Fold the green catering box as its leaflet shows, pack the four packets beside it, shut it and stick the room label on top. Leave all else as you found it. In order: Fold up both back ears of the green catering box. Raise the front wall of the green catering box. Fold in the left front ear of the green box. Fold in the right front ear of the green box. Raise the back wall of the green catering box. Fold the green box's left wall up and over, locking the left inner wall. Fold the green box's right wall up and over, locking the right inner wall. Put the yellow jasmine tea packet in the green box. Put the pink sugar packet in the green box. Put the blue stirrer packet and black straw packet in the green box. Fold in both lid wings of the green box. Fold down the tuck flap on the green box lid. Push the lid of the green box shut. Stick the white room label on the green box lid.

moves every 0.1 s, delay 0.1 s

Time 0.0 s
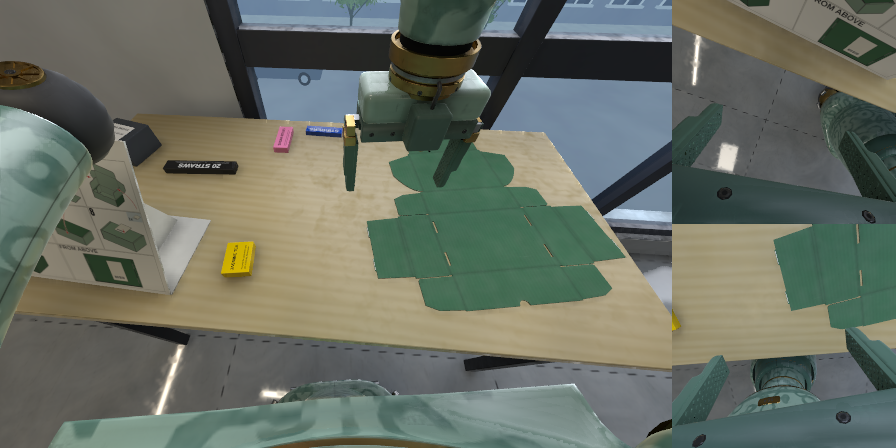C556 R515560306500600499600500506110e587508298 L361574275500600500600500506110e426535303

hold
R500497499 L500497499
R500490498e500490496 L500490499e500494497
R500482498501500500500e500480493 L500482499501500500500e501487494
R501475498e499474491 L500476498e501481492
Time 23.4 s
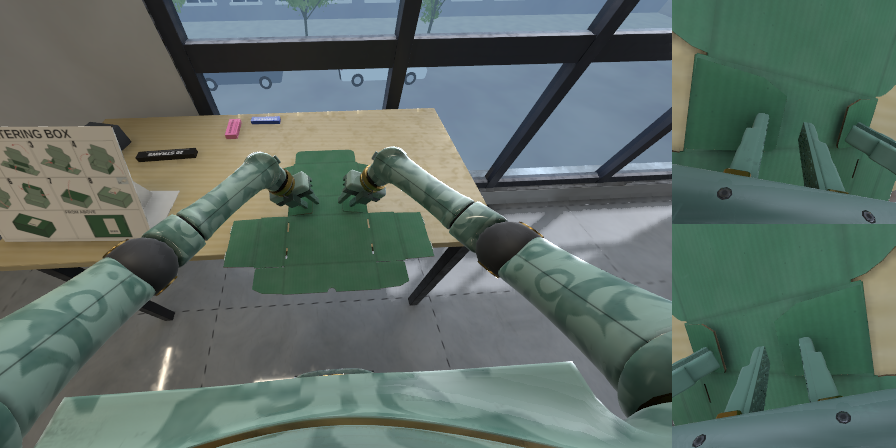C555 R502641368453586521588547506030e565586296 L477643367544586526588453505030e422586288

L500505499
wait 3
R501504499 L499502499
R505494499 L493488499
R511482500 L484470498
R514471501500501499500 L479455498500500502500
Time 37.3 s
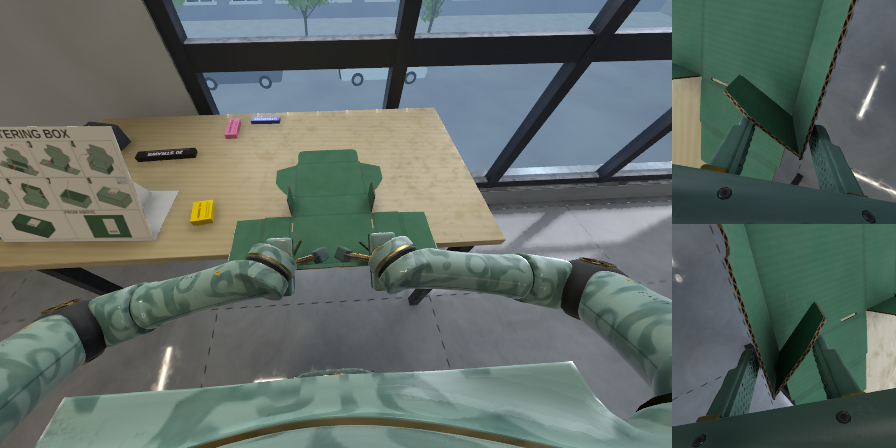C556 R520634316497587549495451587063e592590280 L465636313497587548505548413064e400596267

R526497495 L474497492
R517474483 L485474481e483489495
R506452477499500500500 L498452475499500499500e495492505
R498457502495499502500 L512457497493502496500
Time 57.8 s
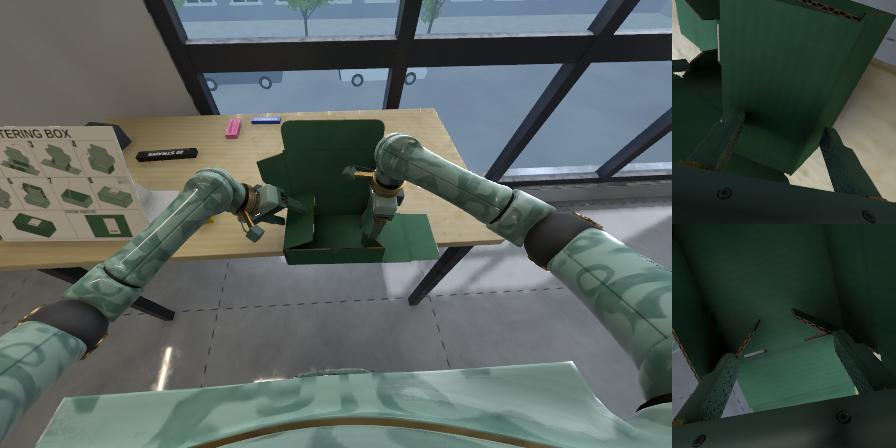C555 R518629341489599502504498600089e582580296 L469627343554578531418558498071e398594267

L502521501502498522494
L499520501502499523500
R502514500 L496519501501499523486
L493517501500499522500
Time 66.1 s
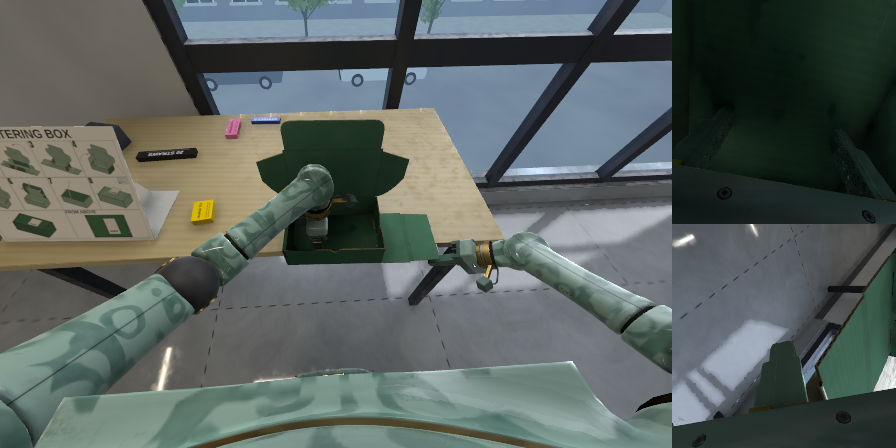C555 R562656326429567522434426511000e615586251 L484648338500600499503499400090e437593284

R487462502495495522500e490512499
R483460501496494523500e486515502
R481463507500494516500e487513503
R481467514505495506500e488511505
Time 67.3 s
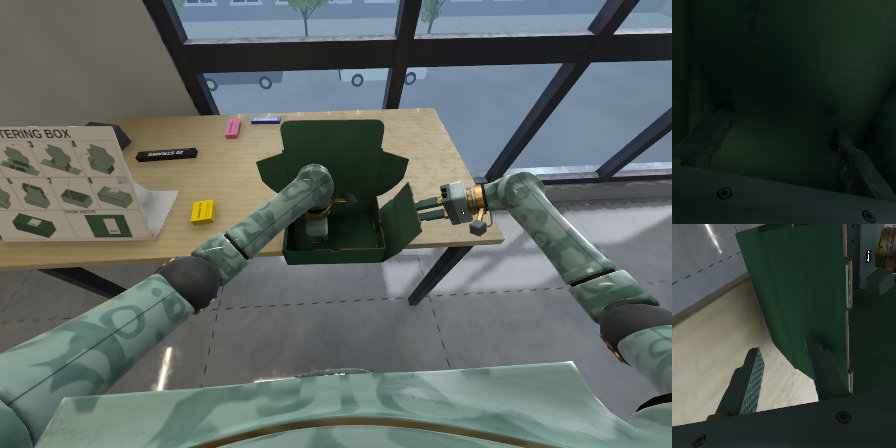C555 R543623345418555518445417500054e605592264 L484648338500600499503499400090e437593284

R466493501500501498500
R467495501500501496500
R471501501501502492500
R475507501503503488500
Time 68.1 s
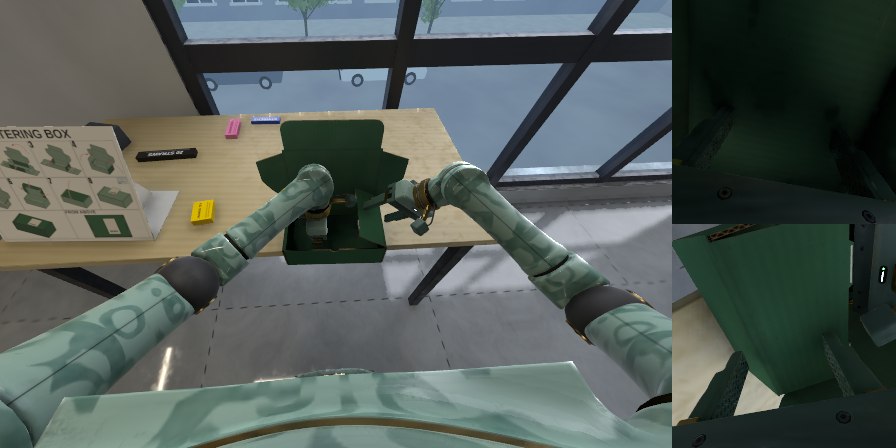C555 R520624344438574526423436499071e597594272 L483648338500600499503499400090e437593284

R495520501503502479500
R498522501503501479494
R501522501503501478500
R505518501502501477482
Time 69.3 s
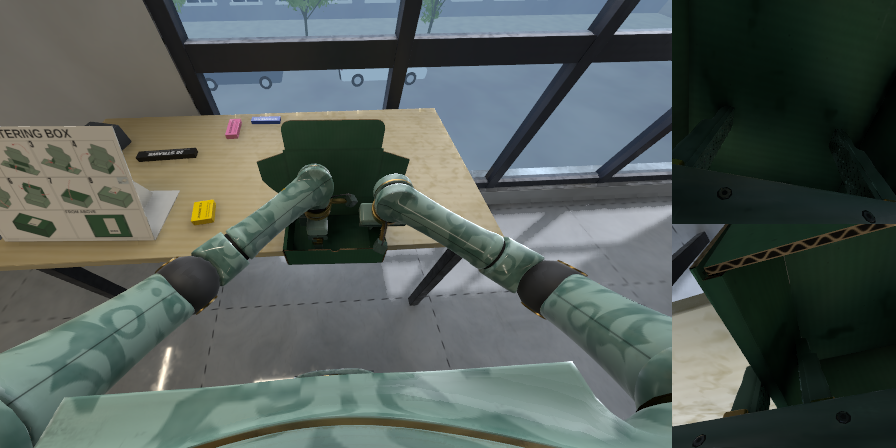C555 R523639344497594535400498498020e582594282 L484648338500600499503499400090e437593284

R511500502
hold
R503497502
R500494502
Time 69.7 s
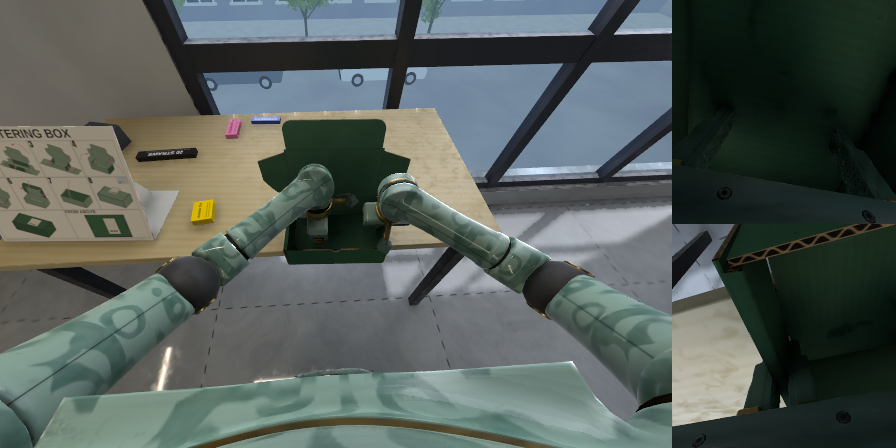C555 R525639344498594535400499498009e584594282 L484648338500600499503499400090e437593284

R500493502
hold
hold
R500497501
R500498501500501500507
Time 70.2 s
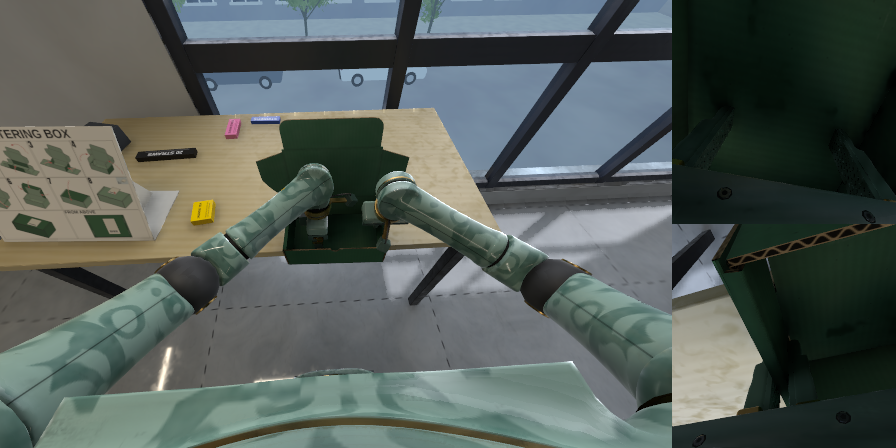C555 R524638344499594535400500498009e583594282 L484647338501600499503499400090e437593284

R500503501502501500500
R500509501504501500500
R500512500506500500500
R500518499506500499500
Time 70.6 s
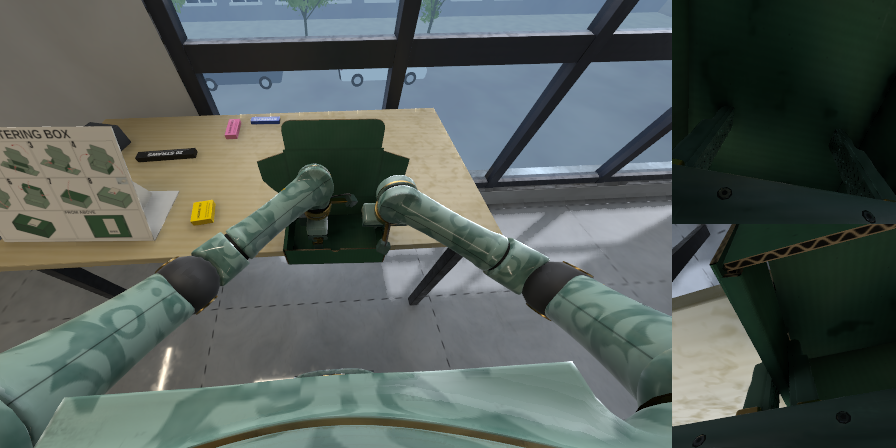C555 R524639345498592538400499498009e584594282 L484648338500600499503499400090e437593284

R500524498e498510489
R500526498
R500521498
R500516499500501499510
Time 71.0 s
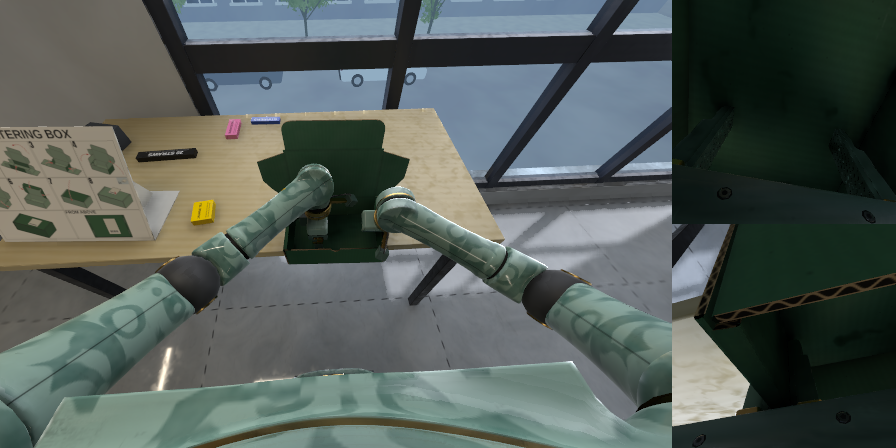C555 R524643345498591541400499498010e584596279 L484648338500600499503499400090e437593285

R500515499501501499505
hold
hold
R500513501503501498500
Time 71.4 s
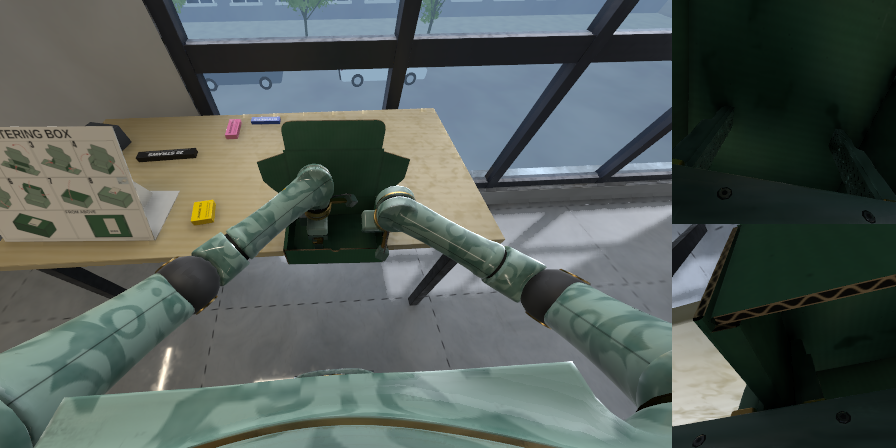C555 R524644345498592539400499498015e583596280 L484648338500600500503500400090e437593284

R503514501504501491500
R506515501504501486509
R504515501504501489500
hold
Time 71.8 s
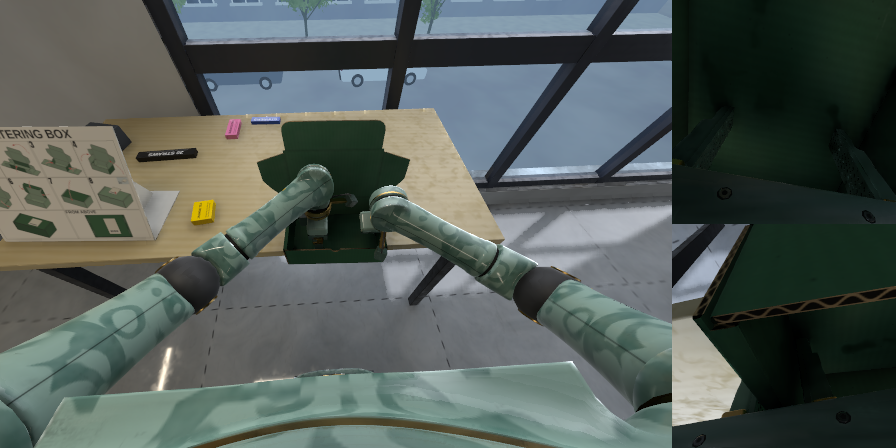C555 R526644345508592539401510497024e581596281 L484648338500600500503500400090e437593284

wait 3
R501517501
R501518501
R502519501
R501516502504502498500 L497508498
R498505503502503504500 L497491497
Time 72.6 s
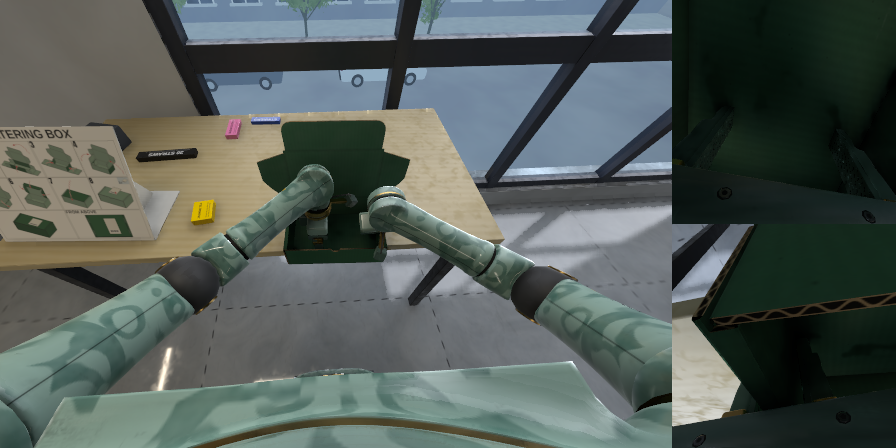C555 R526644345509592538401511496024e580597281 L484648339500600501503501400090e437593285

R495493504501503511500 L497471495
R496490503502502508500 L499454497
R499493499502501503485 L500450495
R501499499 L500451496
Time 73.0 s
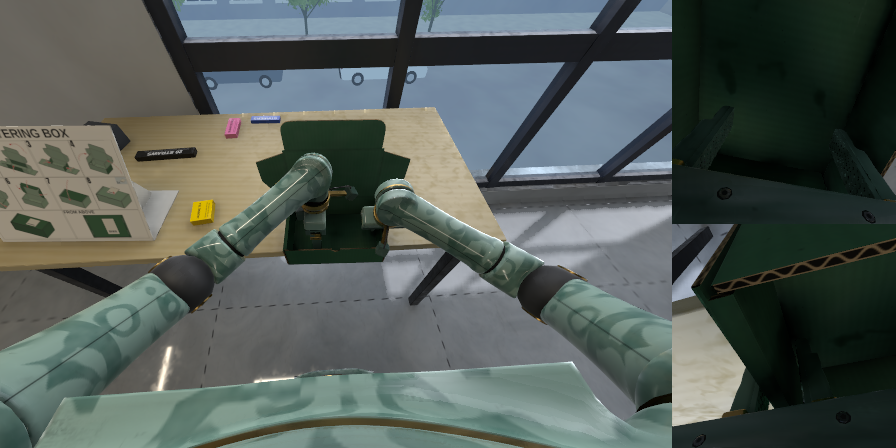C556 R524642344499593536400500498024e582595280 L483637336500600500503500400090e434592284

R500501503 L500455497e487475519
R499502515 L499472498e487479515
R499502527 Le494491506
R499501534500499499500
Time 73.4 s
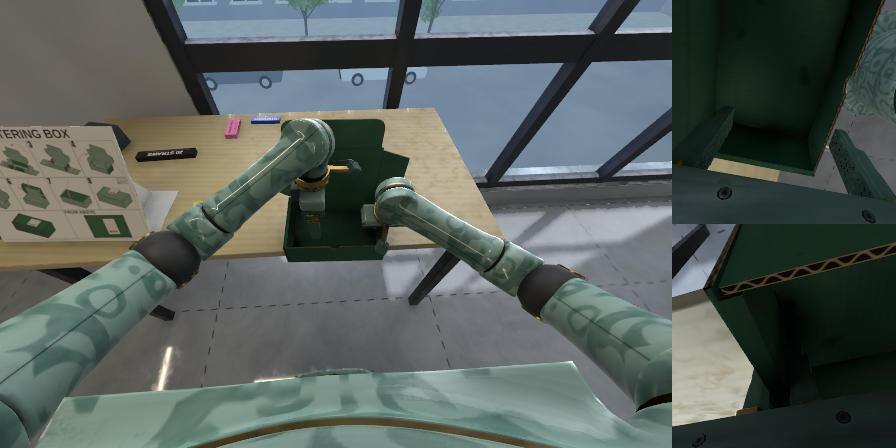C556 R524641347499593537400499498010e582595281 L483619335500600500503500400090e430584291

R498501535
R498501534
R499500534501499499500 L500500499
R499500535
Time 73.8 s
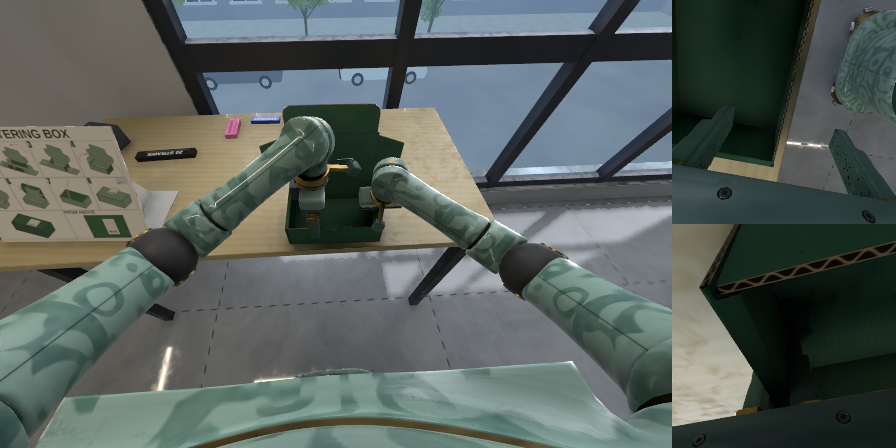C556 R523642362498593537400499497010e575591289 L483619335500600500503500400090e430583291

R498500534
R498500534500500500500
R498500532
R498500519501500499500
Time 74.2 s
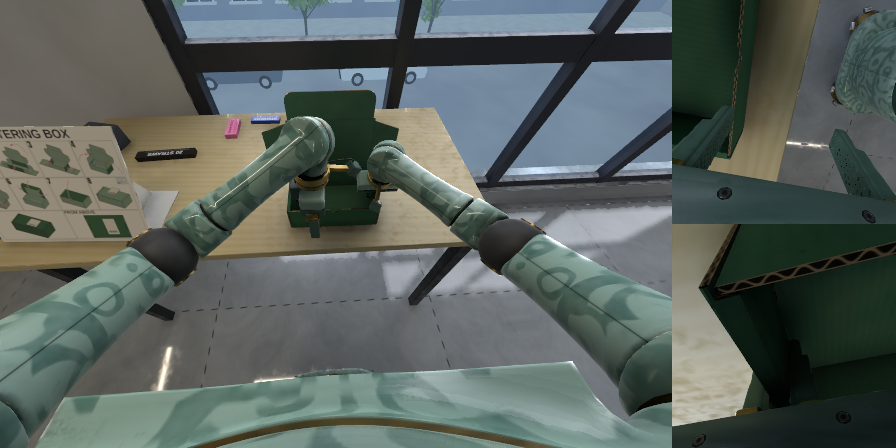C556 R523642377498593537400499496010e565584297 L483619335500600500503500400090e430583291

R499500506501500499510
hold
hold
hold
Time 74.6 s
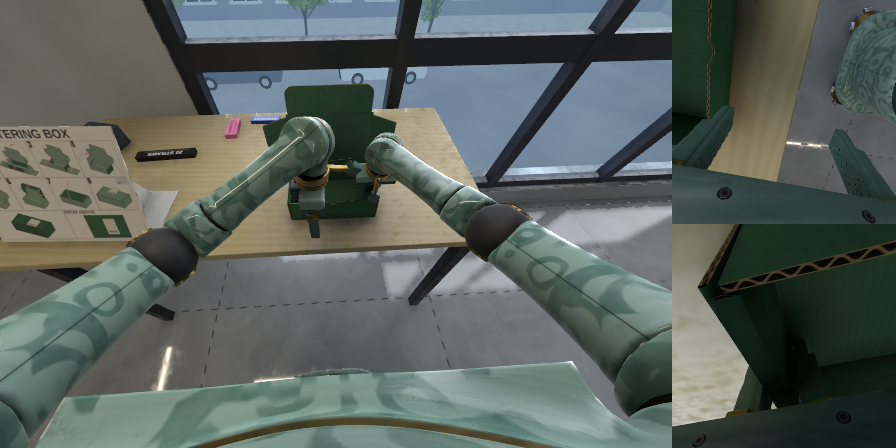C556 R522642383498593537400500495020e560581300 L483619334500600500503500400090e430583291

R500498499
R500487495
R501473491
R501452485
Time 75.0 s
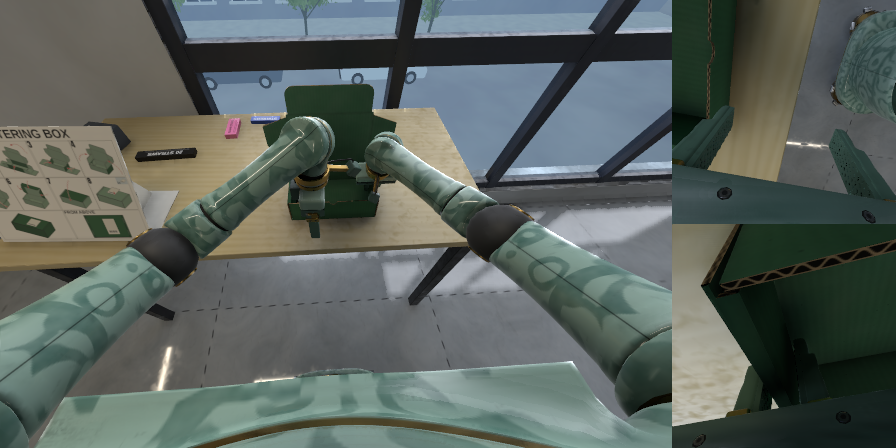C556 R522639382498593537400500496020e561581299 L483619334500600499503499400090e430583291

R501439482
R501457487
R500485495
L500500500
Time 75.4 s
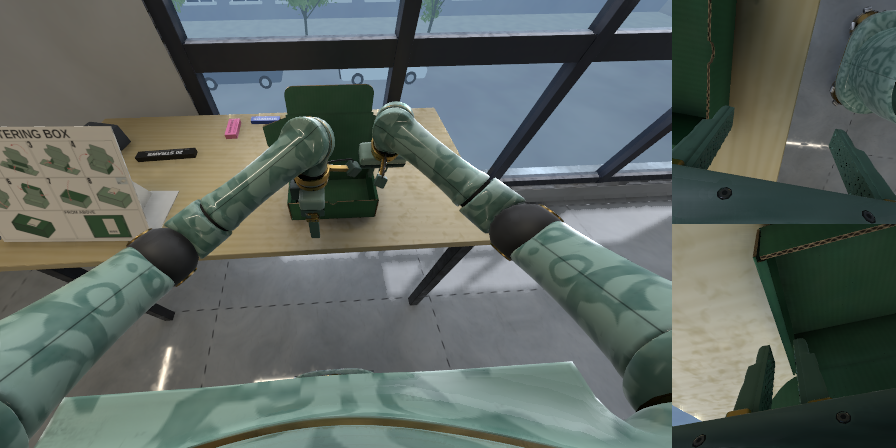C556 R523619376498593538400500495020e570580299 L483619335500600500503500400090e430584291

R500500500
hold
hold
R500499499 L500499499
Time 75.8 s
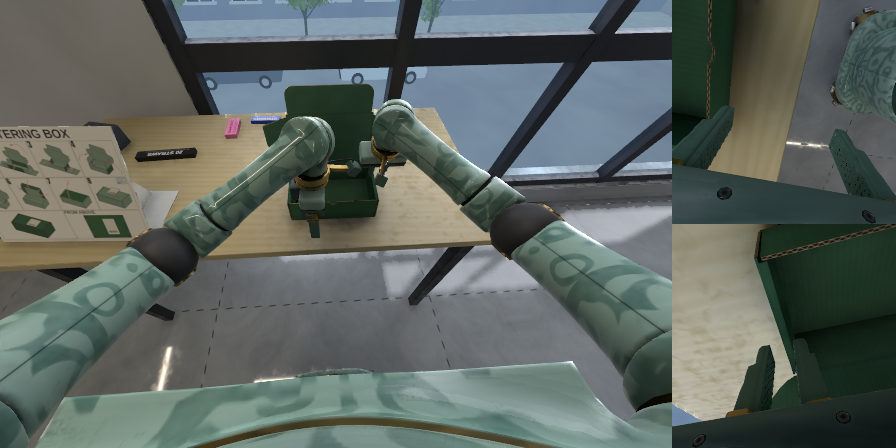C556 R523619375498593537400500495020e569579299 L483619334500600499503499400090e430583291

R500498498 L500499498
hold
hold
hold
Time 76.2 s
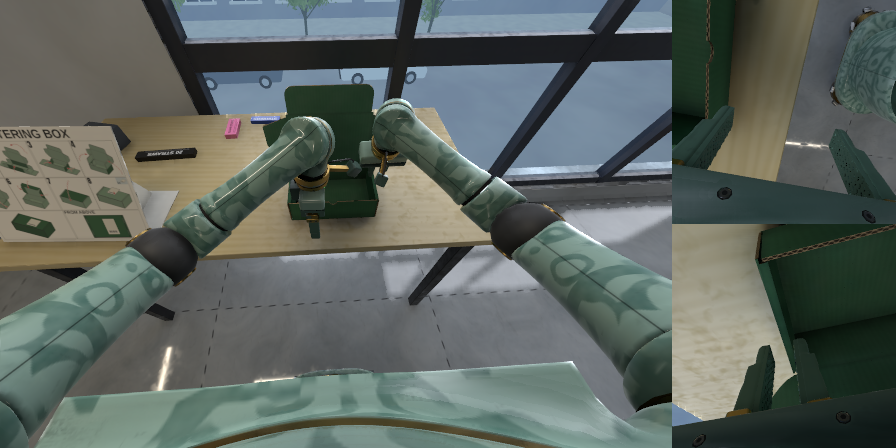C556 R523619375498593537400500495020e570579299 L483619334500600500503500400090e430583291

R500499500 L499499499
Re501503501 Le497501503
R500498499e502508503 L500499500e496503506
Re503511504 Le495504509
R500499501e502512506 Le494504511
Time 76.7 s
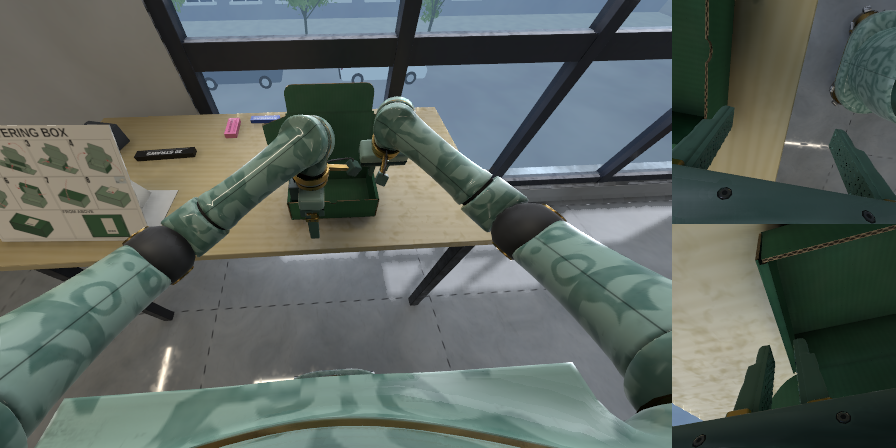C556 R523617374498593537400500495020e570579299 L483617333500600499503500400090e429582292

R499500500e502511505 L500500499e494504510
Re501508504 L500500499e496503507
hold
hold
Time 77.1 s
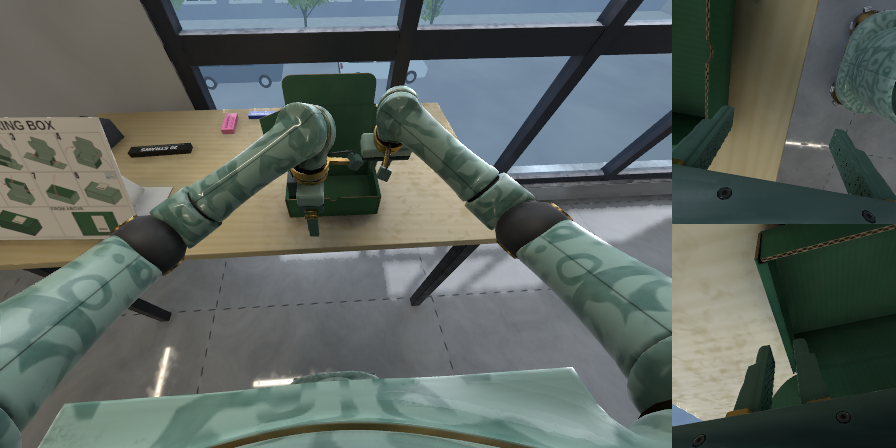C556 R523611372498593537400500495020e571578299 L483612331500600500503500400090e427578293

hold
hold
hold
R496500492499515500500 L485495479e469488501
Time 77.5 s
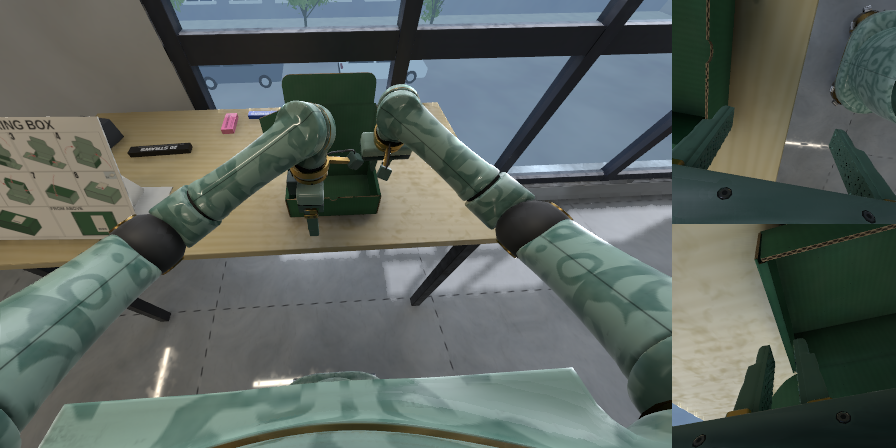C556 R523611372498593537400500495020e571578299 L483611331500600499503499400090e427578293

R491499484497531501505 L470491457e443478499
R487497481496536501500 L462490447
R488497481496536501505 L464491447
R490497481496536502500 L465491448
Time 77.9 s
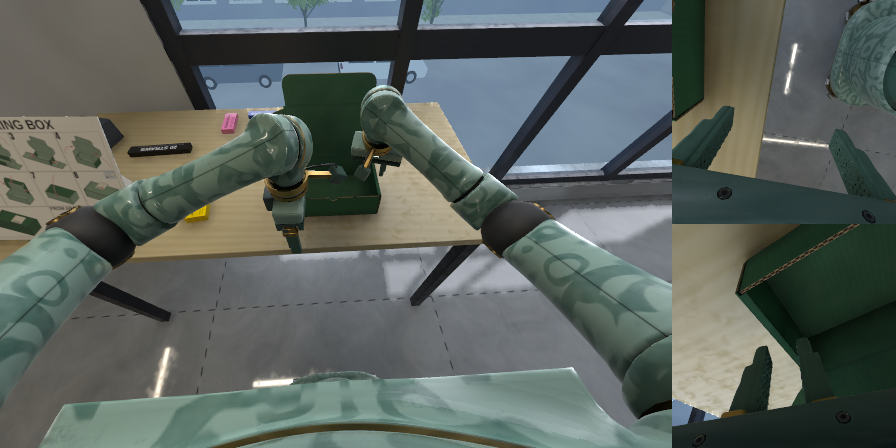C556 R520611367509594532405499530025e565579300 L474608317500600501503501400090e409572292

R489496480497537503506e479496503 L467491451e460490481
R487494480497536503500e489486509 L479494469
R487494481497536503505e499475514 L493498488
R488495482498537504500e504468516
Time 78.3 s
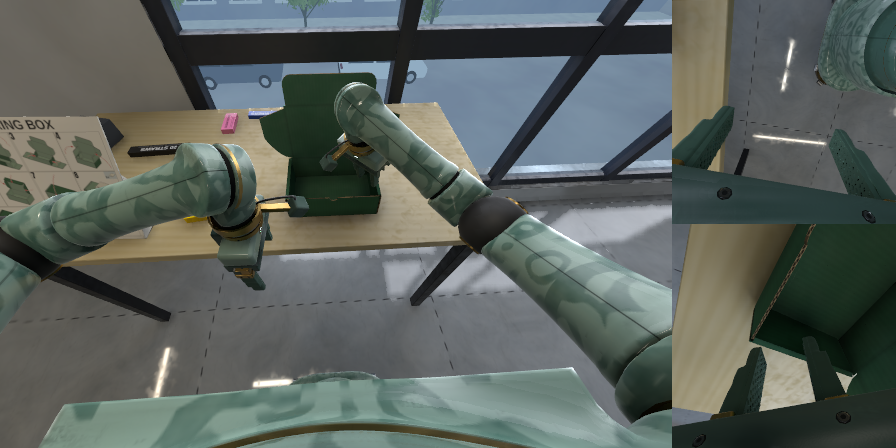C555 R515609359520596518434499575036e556576302 L461605299500600501503501400090e393568285

R488496482498537505505e506466514
R487496481499537505500e504473510
R486496481499536505505
R485498481500536506500
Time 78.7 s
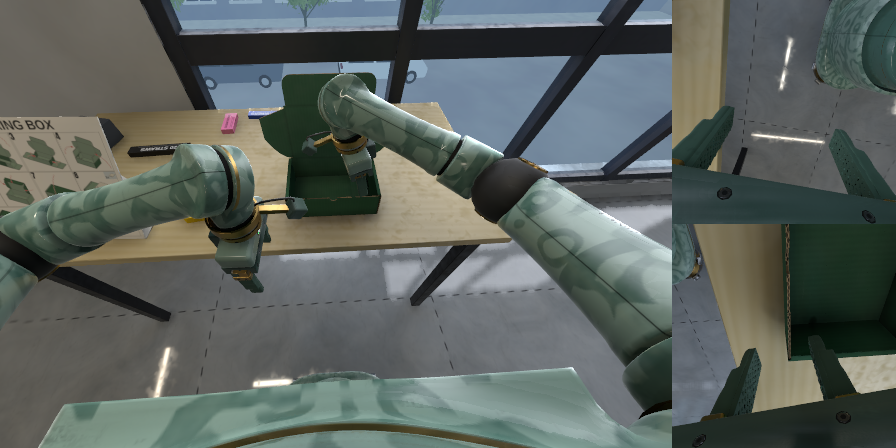C556 R509607351520598504483499599046e558564308 L461605298500600500503500400090e392568285

R485499482501537506505
R485500482501536506500
R485502482501536505506
R485504483502536505500
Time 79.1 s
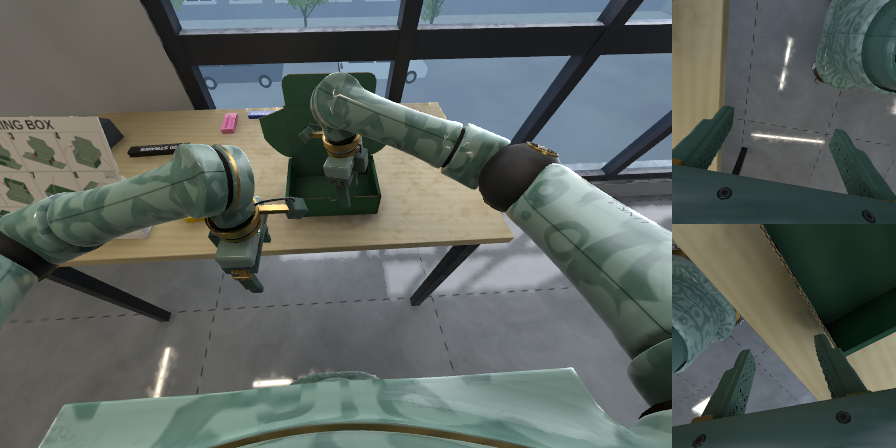C556 R502607343512599496536499593056e559560309 L461605298500600499503499400090e392568285

R485506483503536504505e504504499
R486509483503536504500e503507498
R486512484504536503510e504507497
R486515484504536503500
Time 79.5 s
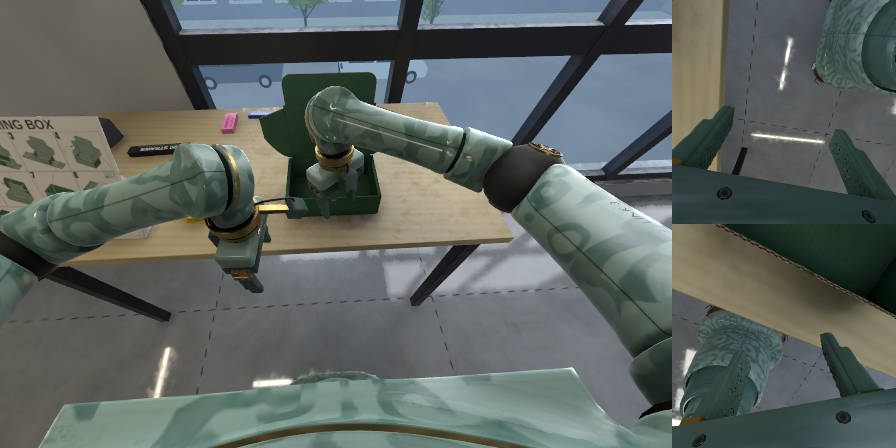C556 R496610335504600495580500561067e560560308 L461605298500600499503499400090e392568285

R487516485504533502500
R492510491503520501500
R497503496501507501500
hold
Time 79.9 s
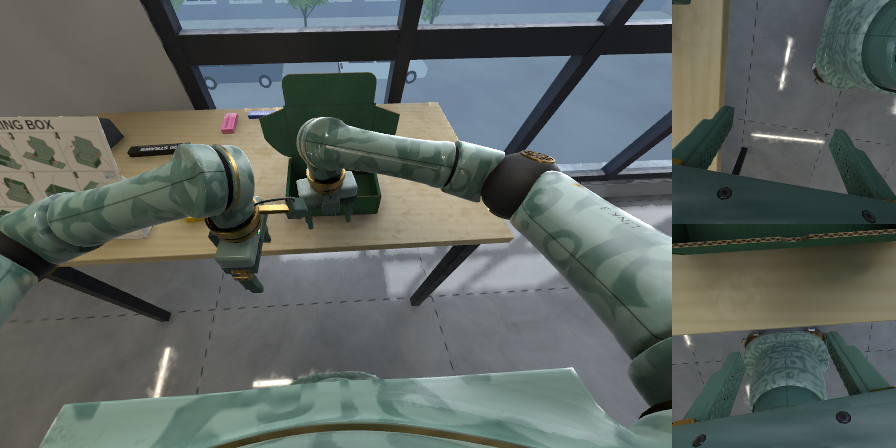C556 R491616330501600500598499520077e560563308 L461605298500600499503499400090e393568285

hold
hold
B501505500
B503514500
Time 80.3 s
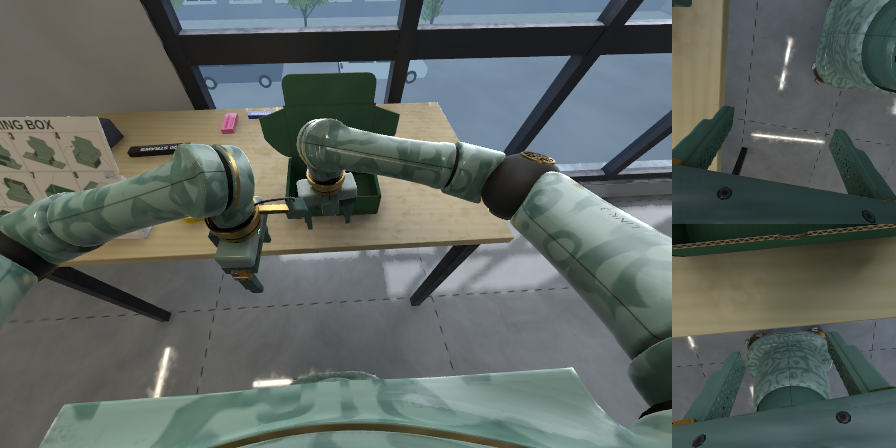C556 R491616329500600500598500519077e560563308 L461605298500600499503499400090e392568285

L498500500 B505524500
B507534501
B509543501
B510550501
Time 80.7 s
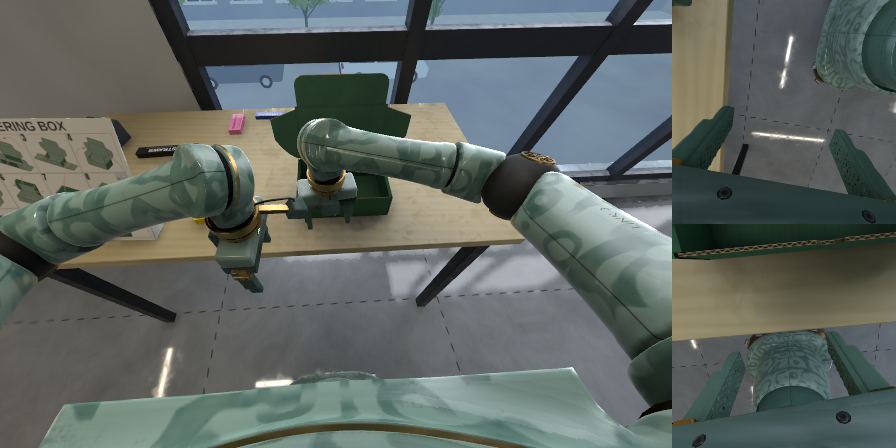C556 R491616329500600500598500519077e560563308 L460605298499600500503500400090e392568285

B511555501
B513560501
B514563501
B513564501
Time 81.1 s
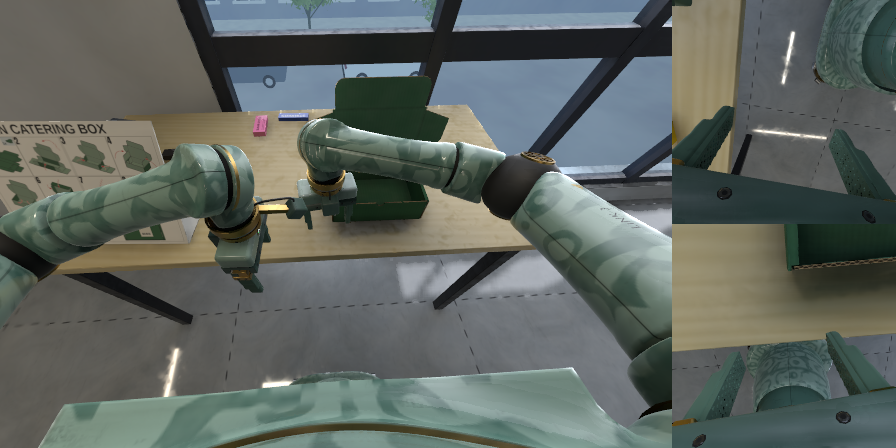C556 R491616329500600500598500519077e560563308 L460605298499600500503500400090e392568285

B513564501
B513562501
B512559501
B511554501
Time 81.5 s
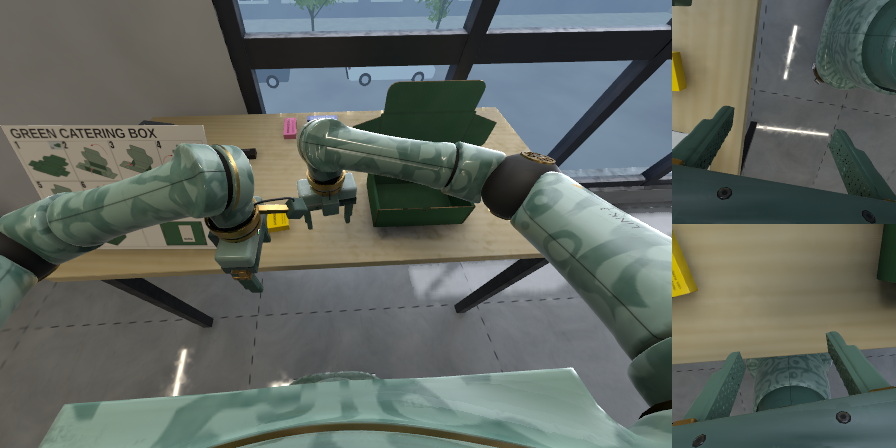C556 R491616329500600500598500519077e560563308 L461605298500600500503500400090e393568285

B510547501
B509539501
B507531500
B504522500
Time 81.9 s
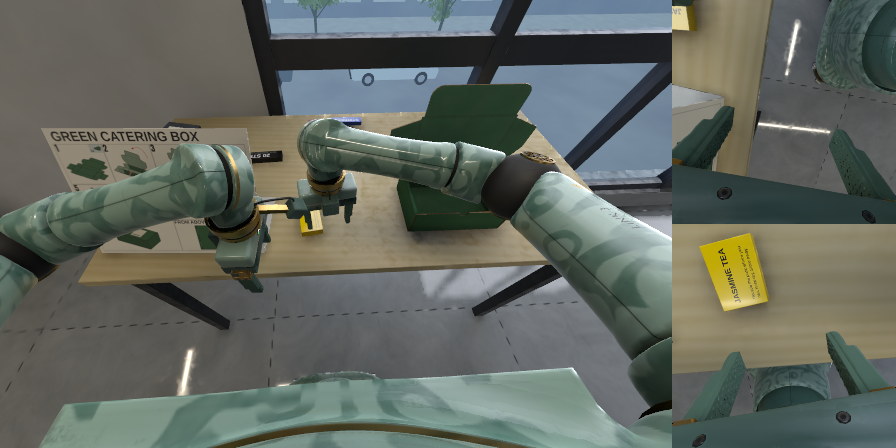C556 R491616329500600500598500519077e561563308 L461605298500600499503499400090e393568285

B502511500
hold
hold
hold
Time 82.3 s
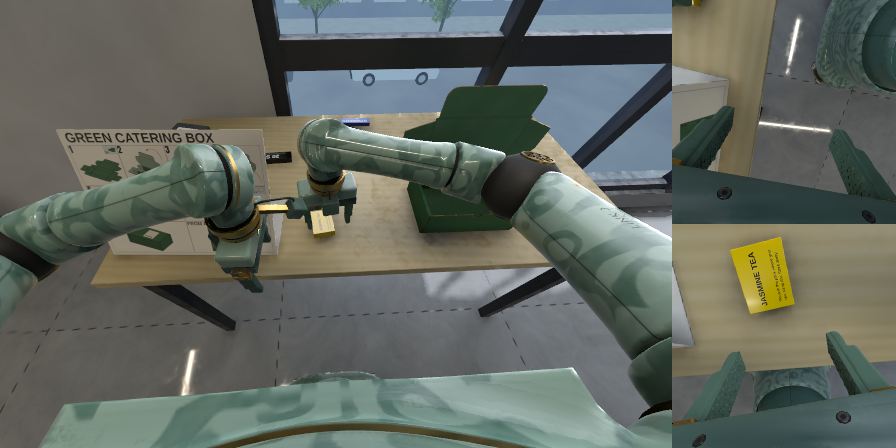C556 R491616329500600500598500519077e561563308 L461605298500600500503500400090e393568285

hold
hold
hold
hold
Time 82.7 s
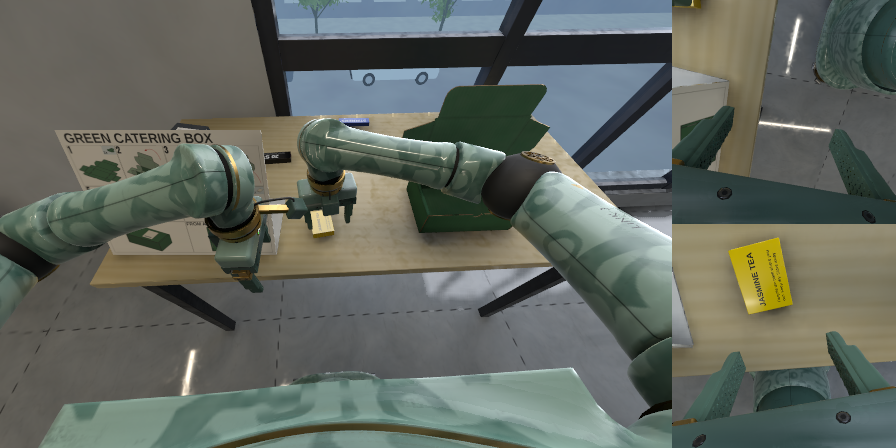C556 R491616329500600500598500519077e560563308 L461605298500600499503499400090e393568285

R494511513
R487523527
R485528532500499500500
R487529530
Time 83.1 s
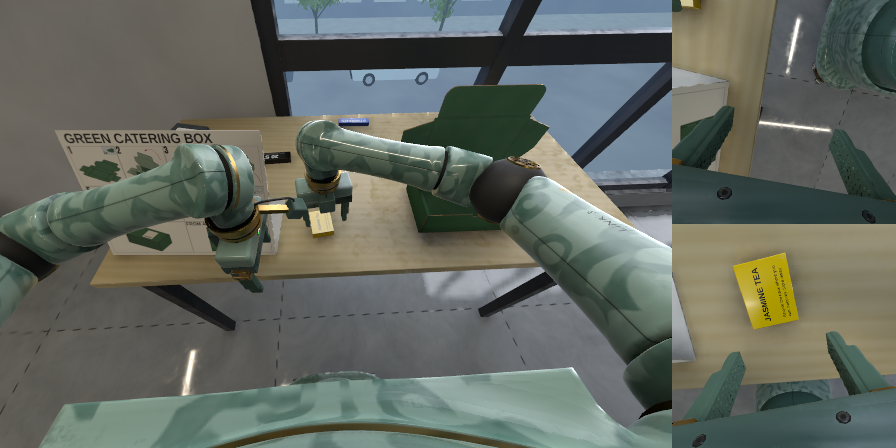C556 R488621335500600499598500519077e555565307 L460605298499600500503500400090e392568285

R492532519
R496533507
R499525501
R500515500
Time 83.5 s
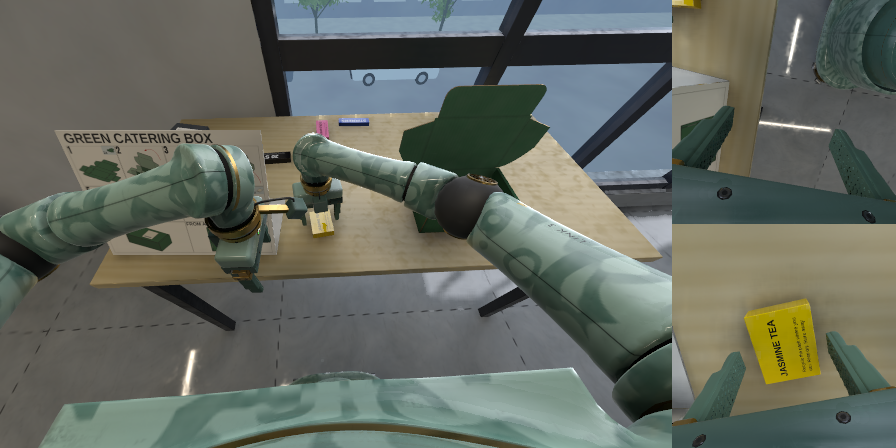C556 R484634344500600499598500520077e544571304 L460605298499600500503500400090e392568285

hold
hold
hold
R500500500500500500497
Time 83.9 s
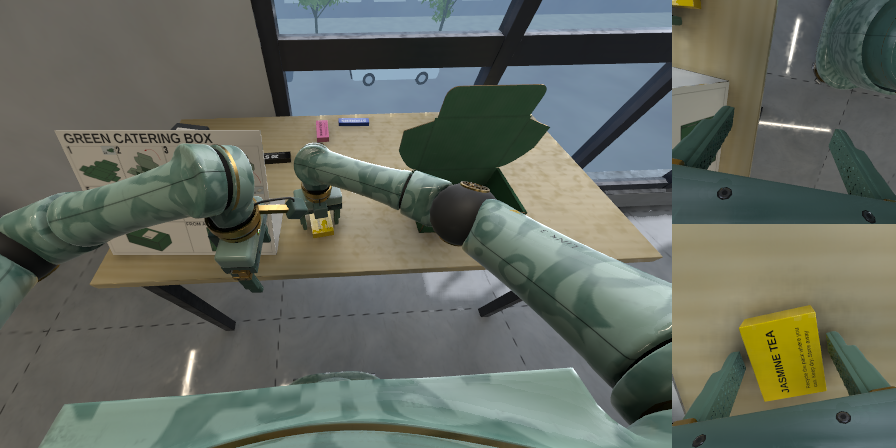C556 R484638344500600500598500520077e543572303 L460605298500600499503499400090e392568285

hold
R500500499500500500497
hold
R500499499500500500497
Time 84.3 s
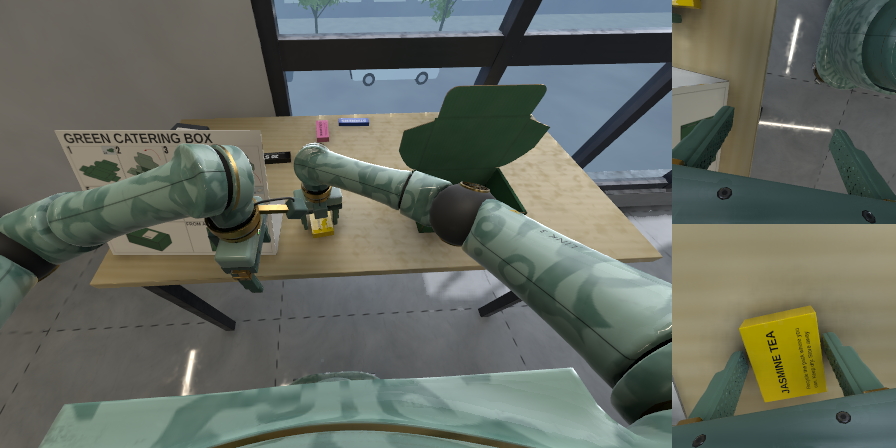C556 R484638344500600500598500520071e543572303 L460605298500600499503499400090e392568285

R500499500
R500499500500500500497
hold
R500500499500500500497
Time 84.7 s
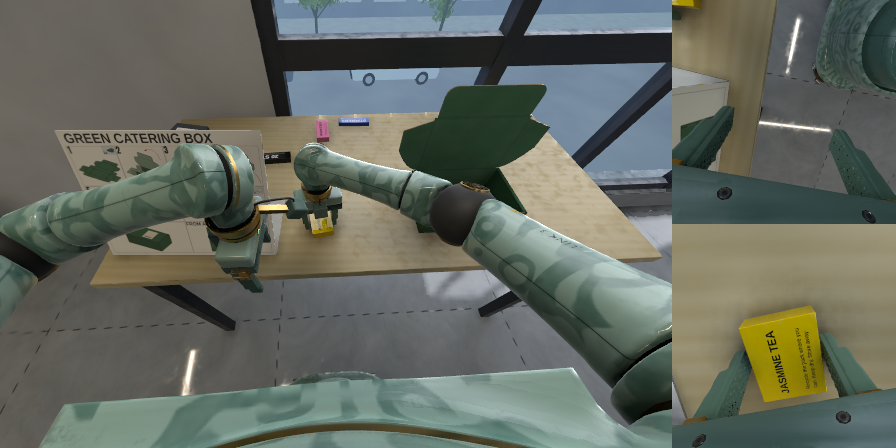C556 R484638344500600500598500520065e543572303 L460605298500600499503499400090e392568285

hold
R500500500500500500497
R500499500
R500499500501500500497
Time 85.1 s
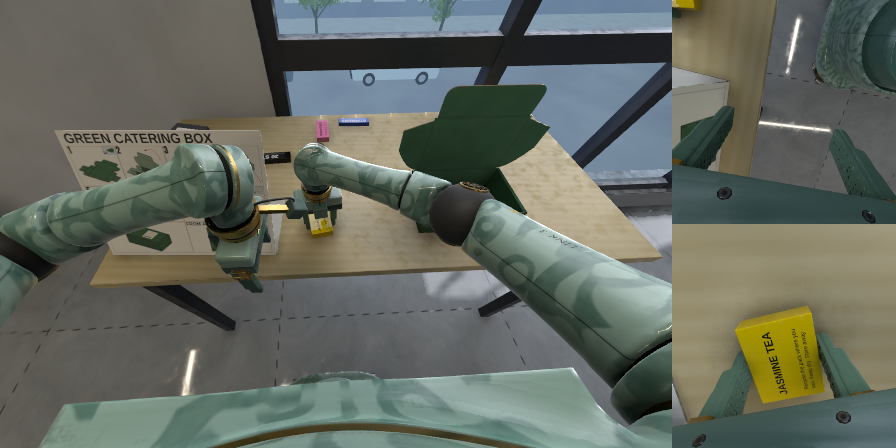C556 R484638344500600500598500520059e543572303 L460605298500600499503499400090e392568285

hold
R500500499500500500497
hold
hold
R500475500
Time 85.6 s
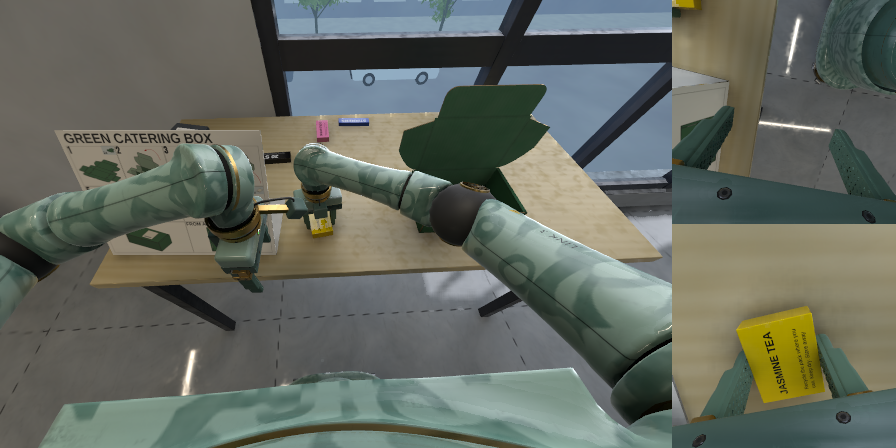C556 R484638344500600500598500520057e543572303 L460605298500600499503499400090e392568285

R503453501
R521452504500501500500
R539463506500502500500
R550471508500503500500
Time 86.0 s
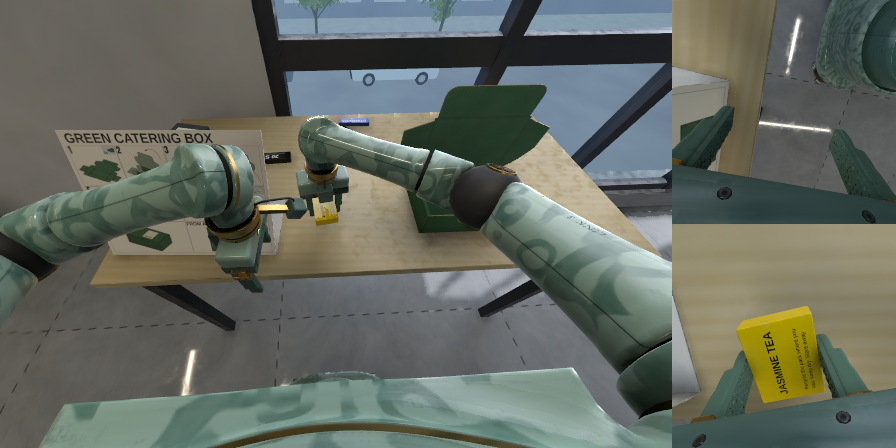C556 R490622345500600500598500519057e550567306 L461605298500600499503499400090e393568285

R553476509499504500500
R555482509499504499500
R556487509500503499500
R558491509500503500500
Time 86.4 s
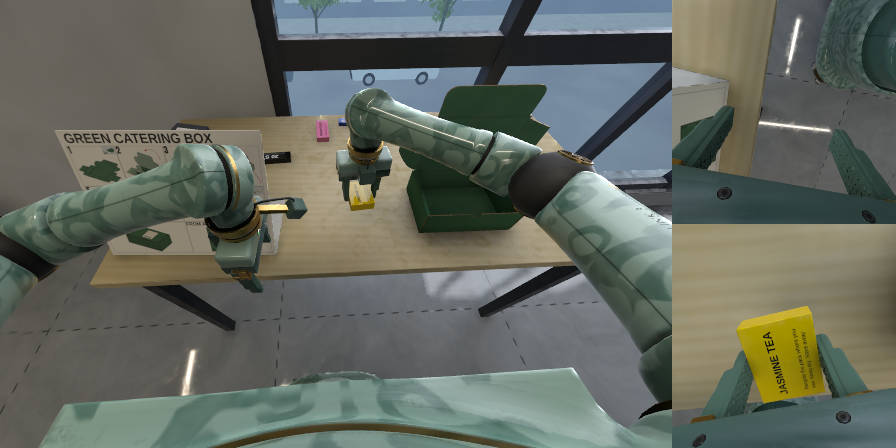C556 R513613349500600500599500514057e570562307 L460605298500600499503499400090e392568285

R558495509499503500500
R558498509499503499500
R557499508500504499500
R557499508500504500500
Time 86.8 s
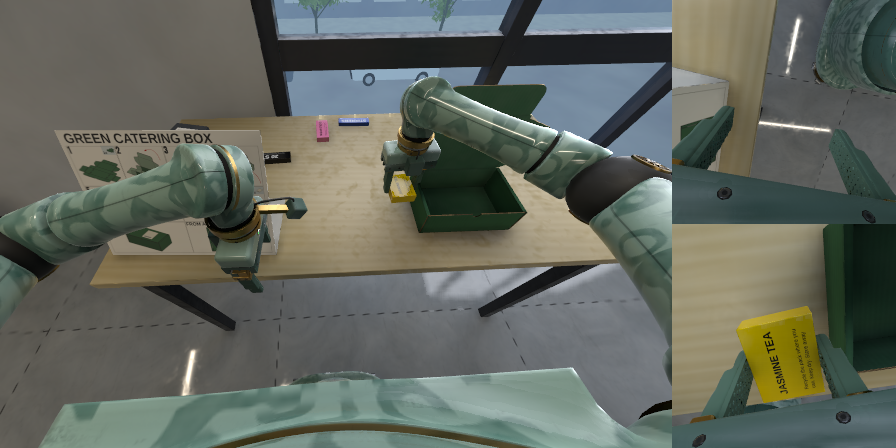C556 R538611353500600500600500510057e587560302 L460605298500600499503499400090e392568285

R557499508500503499500
R557497509500503499500
R553495508500503500500
R532496504500502500500
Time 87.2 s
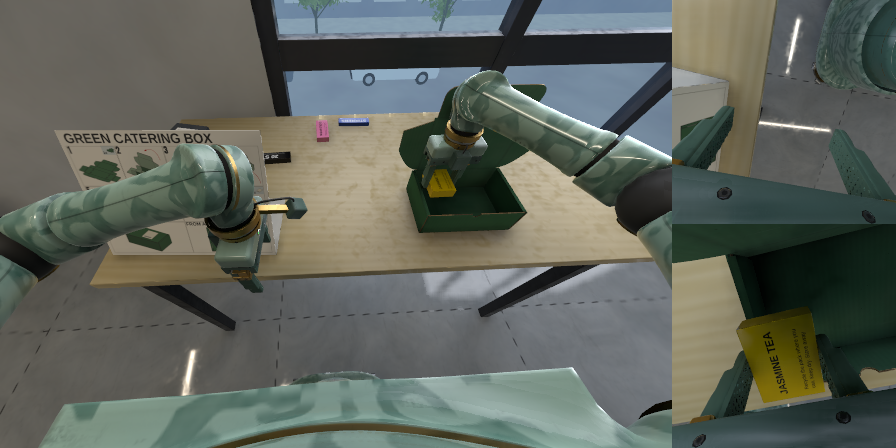C556 R562611357500600500600500505057e599558296 L460605298500600499503499400090e392568285

R511499501
hold
R499499500
hold
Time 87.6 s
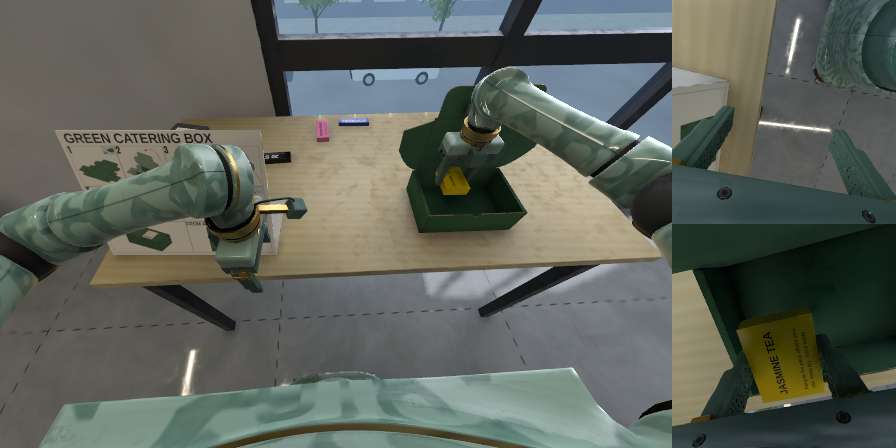C556 R568610358500600500600500504057e603557293 L460605298500600499503499400090e392568285

hold
R499514504
R499529508
R500536507
